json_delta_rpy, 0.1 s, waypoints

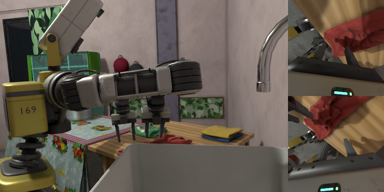R 388 -110 121, 12 32 -94, 89 -46 -4, 48. L 345 47 76, 2 -10 -99, 85 -51 7, 58. Base. Camera -169 -877 400, 56 82 -12, 82 -56 -5

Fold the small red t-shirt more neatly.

{"right": {"position": {"x": -7.3, "y": 9.1, "z": -5.6}, "rotation": {"roll": -0.6, "pitch": -0.6, "yaw": 4.2}}, "left": {"position": {"x": -1.6, "y": 4.3, "z": -0.3}, "rotation": {"roll": -0.8, "pitch": 0.3, "yaw": 4.8}}}
